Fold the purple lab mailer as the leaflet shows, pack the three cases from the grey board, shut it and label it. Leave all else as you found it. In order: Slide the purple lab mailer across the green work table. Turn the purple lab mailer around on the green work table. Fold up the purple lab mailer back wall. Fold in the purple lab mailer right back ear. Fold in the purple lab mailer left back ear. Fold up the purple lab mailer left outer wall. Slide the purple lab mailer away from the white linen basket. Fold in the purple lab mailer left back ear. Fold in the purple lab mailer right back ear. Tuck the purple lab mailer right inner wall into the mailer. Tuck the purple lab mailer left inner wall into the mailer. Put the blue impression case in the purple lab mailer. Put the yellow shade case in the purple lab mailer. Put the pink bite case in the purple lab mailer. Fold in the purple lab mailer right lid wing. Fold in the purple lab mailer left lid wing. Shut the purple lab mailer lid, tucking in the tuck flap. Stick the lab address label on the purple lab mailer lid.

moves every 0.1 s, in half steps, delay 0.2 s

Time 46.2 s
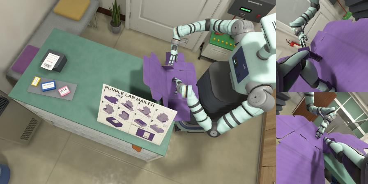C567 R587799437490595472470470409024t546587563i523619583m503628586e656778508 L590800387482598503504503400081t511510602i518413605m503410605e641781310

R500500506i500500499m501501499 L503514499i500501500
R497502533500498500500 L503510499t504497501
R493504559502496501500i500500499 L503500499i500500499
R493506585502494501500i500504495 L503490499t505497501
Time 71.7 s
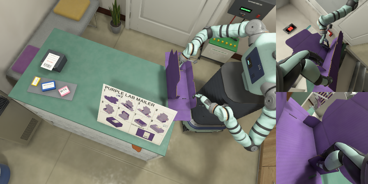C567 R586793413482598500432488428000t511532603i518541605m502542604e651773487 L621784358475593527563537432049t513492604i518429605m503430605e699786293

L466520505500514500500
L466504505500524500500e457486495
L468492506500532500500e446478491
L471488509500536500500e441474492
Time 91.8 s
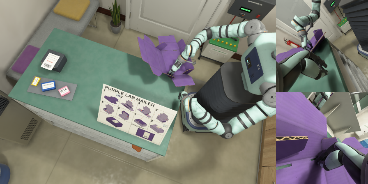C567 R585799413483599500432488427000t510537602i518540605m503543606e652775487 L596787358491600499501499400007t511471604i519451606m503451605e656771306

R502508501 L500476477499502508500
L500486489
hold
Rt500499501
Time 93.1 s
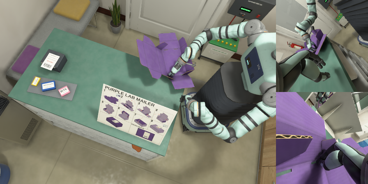C567 R586800410483598500432488428000t510540601i517534602m505542605e652776484 L595778349474596497499496400025t512479605i518442606m503442605e660771301

Rt506524485i499486491m500489494
R501504498t505517490i500491495m499492496 L502496501i500499500
R500504487500502500500t505509495i501496499m499496499 L503488491498502510500t501503500i500497500m500497500
R501504475t504501498i502502501m500499500 L506480479496504522500t501500500i500499500m501500500
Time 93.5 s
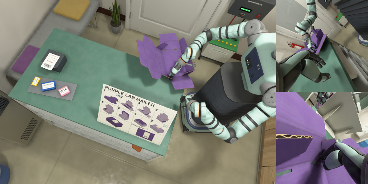C567 R586800410483598500432488427000t510540601i517534602m504541604e652776484 L595778349474596497499496400026t512480605i518442606m503441605e660771301

R503504475t503495501i503506503m501502502 L505484481498502518500t500503500i500497500m500498500
Ri502507503m500502502
Rt501497501 L501498498m500498500
hold
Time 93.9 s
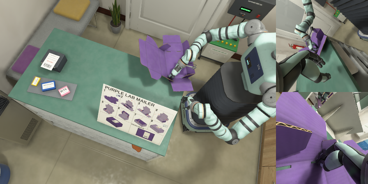C567 R586800406482598501432488428000t510537601i519535603m503541605e651776481 L596776346463593496498495400030t513482605i518439606m503440605e663773299

hold
Rt501497500 L500496500
R502506488i503506502 L502488490498502510500t500503500i500497500m500497500e508508503
R503506474501502498500 L506480479496504522500t500501500i500499500m500499500e517514500
R503504475t501498501 L505484481498502518500t500503500i500498500m500497500
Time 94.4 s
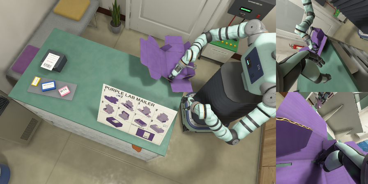C567 R586800406482598501432488428000t510536601i518535603m503541605e650776480 L595775345462592495498494400033t513483605i518438606m503438605e663773299

R502504488
Lm500499500
R503504499t500498501i503507503
R502504488 L503488491497502509500t500503500i500497500m500497500
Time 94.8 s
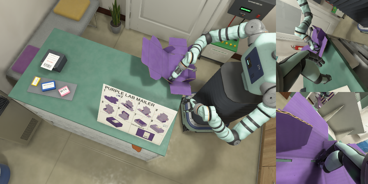C567 R586800402483599501431489429000t510535601i519535603m503540604e649776477 L596773342453588495497493400038t512486605i518436606m503435605e666775299

R503504474 L506480479496504522500t500501500i500499500m500499500
R503504475t500498500 L505484481498504518500t500503500i500497500m500497500
Ri503506502
hold
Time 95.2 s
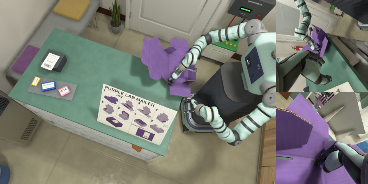C567 R586800399483599501431489428000t510535601i519536603m503540604e649776474 L596770340444583494496490401042t512488605i518434606m503433605e668776298

hold
R502504488498502499500t500498501
R503504474m499503502
R503504463
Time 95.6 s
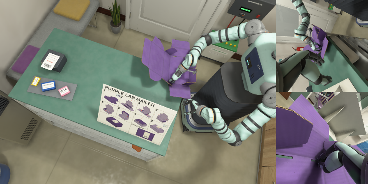C567 R586800398483599501431489429000t510535600i519535603m503540604e648776473 L596770339443582494496490401045t512489605i518432606m503432605e668776298

R503506463
R503506463500502500500t500498500
R502506465
R503504475
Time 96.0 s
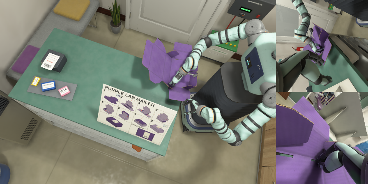C567 R586800389483599501430489430000t510535601i519535603m503539604e647776466 L596770339443582494496490401045t512489605i518432606m503432605e668776298

hold
hold
hold
Ri503506502
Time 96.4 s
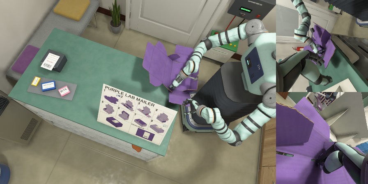C567 R586800386483599501430489430000t510534600i519536603m502540604e647776464 L596770339443582494496490401045t512489605i518432606m503432605e668776298

hold
R502504501
hold
R505498504t500498501i503507502m499504502
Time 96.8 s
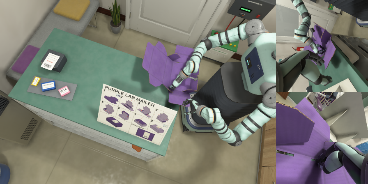C567 R586800386483599501430488430000t510534600i520536603m502540604e647776464 L596770339443582494496490401045t512489605i518432606m503432605e668776298

R508490507t500495501i503510503m499507502
R510484512500498500500t501492502i503514504m499510502 L502496501
R514480516500496500500t501495502i501512503m500506501
R516484521502492501500t501493502i500513502m500508500
R516488525503490499500t501499501i499505500m501502499
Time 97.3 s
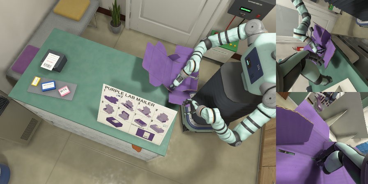C567 R588797388483599501431489429007t510528602i522547607m501549607e647776466 L596770339443582494496490401045t512489605i518432606m503432605e668776298

R516490527503488499500t501495501i499507499m501506499
R516490527503488499500t501501501i499502499m501500500
R518490528503488499500t501495501i498507498m501505500
R518492526502488501500t501500501i498502499m501500500
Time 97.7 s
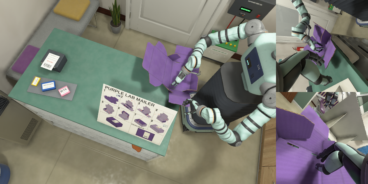C567 R591796393483599501436490423015t511525603i520551607m502553606e648775473 L596770339443582494496490401045t512489605i518432606m503432605e668776298

R515494524502488501500t501494500i499507499m501506499
R511496523503486499500t501499500i499501499m500501499
R510498520503486499500t501495500i499506499m500506499
R508500520503486499500t500499500i499502500m500501500
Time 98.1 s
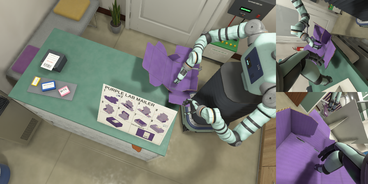C567 R594795399483598502445492417024t512521604i518557605m503557605e649775479 L596770339443582494496490401045t512489605i518432606m503432605e668776298

R508500520503484499500t500494500i500507500m500507500
R508500520503484499500t500498500i500502500m500502500
R510500519503486499500t500493500i500507500m500507500
R510498519503486499500t500498500i500501500m500501500
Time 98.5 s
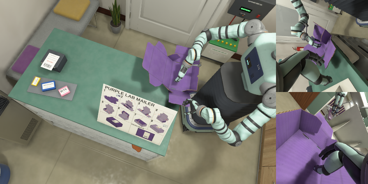C567 R596795403483599502456494411032t512517604i518562605m503562605e649773484 L596770339443582494496490401045t512489605i518432606m503432605e668776298

R508498520503486499500t500493500i500506500m500506500
R508500520504486499500t500498500i500501500m500501500e504498512
R508500520504484499500t500493500i500506500m500506500
R508500520502484501500t500499500i500501500m500501500
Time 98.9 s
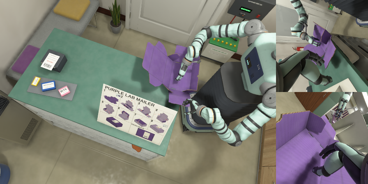C567 R597795407483599502464496407040t512513604i518566605m503566605e650772487 L596770339443582494496490401045t512489605i518432606m503432605e668776298

R508502518502488501500t500494500i500506500m500506500
R508504513503490499500t500499500i500501500m500501500
R505510508t500494500i500506500m500506500
R503516503500498500500t500499500i500501500m500501500
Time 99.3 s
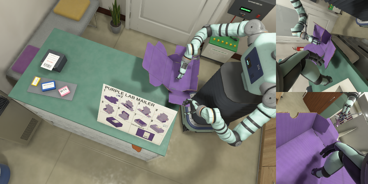C567 R598796411483598502475498403049t512509604i518570605m503570605e651771490 L596770339443582494496490401045t512489605i518432606m503432605e668776298

R502520501t500494500i500506500m500506500
R502520501t500492500i500508500m500508500
R501518503t501492500i500509500
Rt502490500i501510500
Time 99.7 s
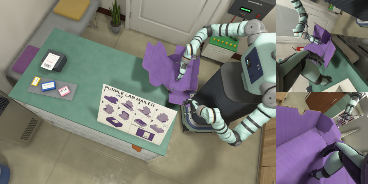C567 R599799411483598502476498403055t511505604i517573605m503574605e652772490 L596770339443582494496490401045t512489605i518432606m503432605e668776298

Rt503489500i501509499
Rt504489499
Rt505490499i500499500m500499500
R500516511500500500500t503497500
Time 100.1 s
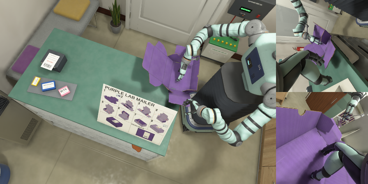C567 R599799410483598504476499403068t510502605i518584605m503581605e651772490 L596770338443582494496490401045t512489605i518432606m503432605e668776298

R501516509503500499500t503505500i500494501m500497500
R497514497503496499500t502513501i500489502m500496500
R491514484501492498500t502517500i500486502m501494500
R486516474503490499500t502514500
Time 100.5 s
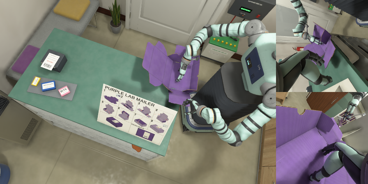C567 R599800411483598504477500403071t511499605i518586604m503581605e650771489 L596770339443582494496490401045t512489605i518432606m503432605e668776298

R486516469504488499500t502507500i500493501m500499500
R484518469504488499500t501498500i500500501m500501500
R484520469504490499500t500492500i500504500m500497501
R486520469504490499500t500490499i501515499m500501500
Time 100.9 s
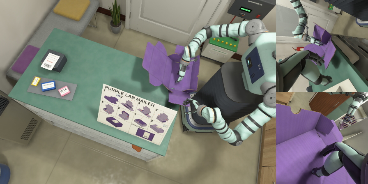C567 R596799404483599501487499401046t513511605i517564606m503576605e647770483 L596770339443582494496490401045t512489605i518432606m503432605e668776298

R487520472506490500500t500488499i501523499m500504500
Rt499491499i501528499
R498518495t500495500i501530498
Rt500500501i502531496
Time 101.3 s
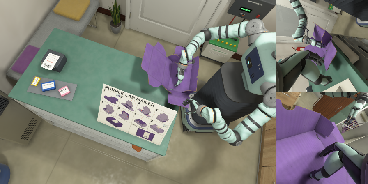C567 R594799399483599501494500400057t513500604i517562605m503577605e644769478 L596770339443582494496490401045t512489605i518432606m503432605e668776298

R501498498500500500500t500502500i503527494
Ri503518495
Rt501503500i500494502
R504496501t500501500i499486504
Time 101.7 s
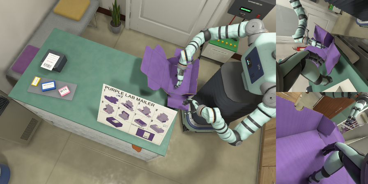C567 R593799398483599500494499400076t512498604i518594601m503579605e644769478 L596770339444582494496490401045t512489605i518432606m503432605e668776298

Ri499484504
R503498503
R502506501502500501500
R499512496504498501500
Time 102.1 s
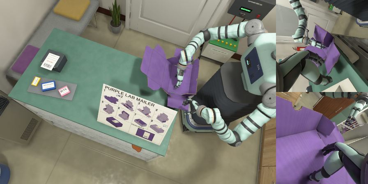C567 R594799398483599500494499400069t512499604i518582605m503579605e644769478 L596770339443582494496490401045t512489605i518432606m503432605e668776298

R497512484502494501500
R491512473503490499500
R486512467504488499500i501504501
R488514468504488499500i501506500
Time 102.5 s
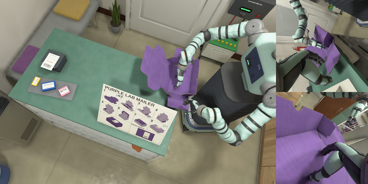C567 R593799396482598499497499400066t512499604i517575605m503579605e642768475 L596770339443582494496490401045t512489605i518432606m503432605e668776298

R492514480i501508500
Ri502511499
Ri502511499
hold
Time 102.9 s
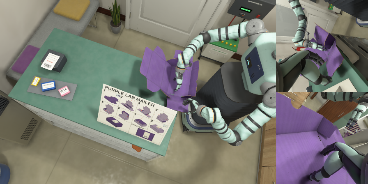C567 R591799391483599498504499400065t512499604i517575606m503579605e641767470 L596770339443582494496490401045t512489605i518432606m503432605e668776298

R500510500i503506499
R500500500
R501486498t501501500m500499500
R501472498i502502500
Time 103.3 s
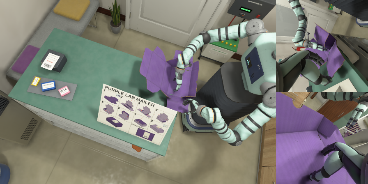C567 R591799391483599499504500400069t512499604i519583605m503579605e640767470 L596770339444582494496490401045t512489605i518432606m503432605e668776298

R504466501t500501500i499496501
R506476502i498495501
Ri498495500
Ri499497500
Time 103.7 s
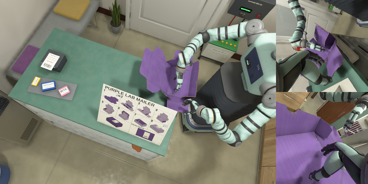C567 R591794391483598500504501400067t513500604i519581605m503579605e639764471 L596770339443582494496490401045t512489605i518432606m503432605e668776298

hold
hold
hold
R503498503
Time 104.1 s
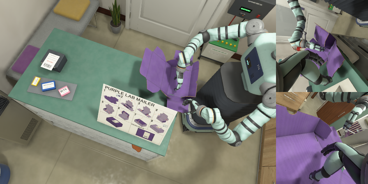C567 R591794391483598500504501400065t513500604i518578605m503579605e639764471 L596770339443582494496490401045t512489605i518432606m503432605e668776298

R504496506
hold
hold
hold
B499502497
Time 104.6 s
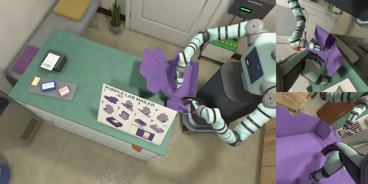C567 R591794391483598500504501400065t513500604i518578605m503579605e639764471 L596770339443582494496490401045t512489605i518432606m503432605e668776298

B495512485
B489526468
B484538454
B482545446
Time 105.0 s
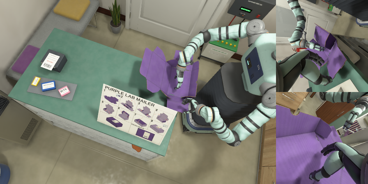C567 R594795394483599501497500400065t513500604i518578605m503579605e645764469 L595770341443582497489489401045t512489605i518432606m503432605e666776295

B481546444
B483540451
B488529464
B494515481
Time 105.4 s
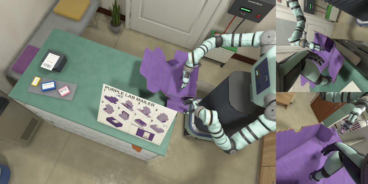C567 R602794392483598504483501402065t513500604i518578605m503579605e665764461 L596770339443582507475490404045t512489605i518432606m503432605e657776285

hold
hold
hold
hold
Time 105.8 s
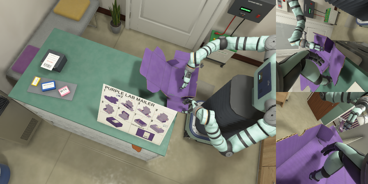C567 R603795394484599504479501402065t513500604i518578605m503579605e669764459 L594770342444582508472490405045t512489605i518432606m503432605e655776284

hold
hold
hold
hold
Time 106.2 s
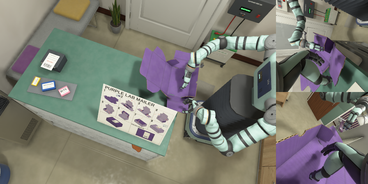C567 R603794393483598505479501402065t513500604i518578605m503579605e669764459 L595770341444582508472490405045t512489605i518432606m503432605e655776284

hold
R468504507497504501500 L492504523501500503500t501499500i500501500m500501500
R438512512497508501500 L479514541504500506500t501498500i500502500m500502500
R457520508 L473518550504500506500t501495499i499503499
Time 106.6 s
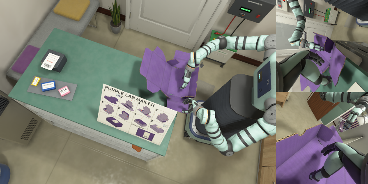C567 R600795394483598504478500402065t513500604i518578605m503579605e668763458 L594771343443582508472490405045t512489605i518433606m503432605e655777286

R486524503499502502500 L473518550504500506500t500498500m500502500
R501522503 L475516551504500506500t500496500i500503500m500502500
R504516501 L477516551504500506500t500492499i500506499m500504499e496516558
R504514501 L475518551504500506500t500498500i500501500m500501500
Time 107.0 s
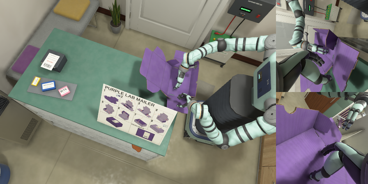C567 R594799395483598503476499403065t512500604i517578605m503579605e666764454 L587775354440579511472492404039t513486604i517436605m503434605e653780296

L475516546504500506500t500501500m500501500
Rt503499500 L483510530
Ri502501500 L494502511501500503500
Ri503501500
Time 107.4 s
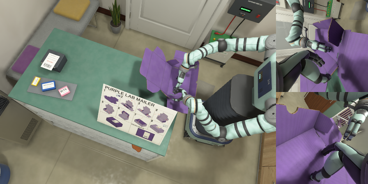C567 R594800395482598503476499403065t511500604i516578605m503579605e666764454 L582779363438577513472494404035t513484604i517437605m503436605e652782306

Rt503499501
Rt504499501i503501501
Ri503501501
hold
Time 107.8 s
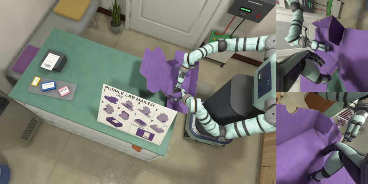C567 R594799395482598503475499403065t511500605i517578605m503579605e666764454 L582779363437577514472494404036t513485604i517437605m503436605e652782306

Rt504499500 L497498501
Rt502501500i501500500m500499500
Rt501507500i501496500m500497500 L500498500
Rt501513501i500492501m500495500
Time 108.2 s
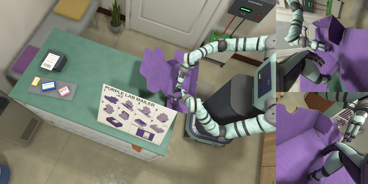C567 R594799395482598503476498403065t512500605i517578606m503579605e666764454 L582779363437577514472494404036t513485604i517437605m503436605e652782306

hold
Rt502509500i501494500m500499500 L495504502
Rt502505500i501496500m500502500 L483516507
Rt502504500 L475524510t500499500m500501500
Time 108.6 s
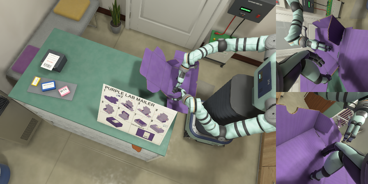C567 R594799395482598503475499403062t511502605i516578605m504574605e666764454 L581780364437577514472494404036t513485604i517437605m503436605e652782306

Rt502503500i501497500m500502500 L474526512
Ri501498500 L476524513500498500500t500498500i500501500
Rt502502500m500501500 L479520511t500493499i500504499m500502499
Ri501499501m500501500 L486512510499500497500t500497500i500503500m500503500
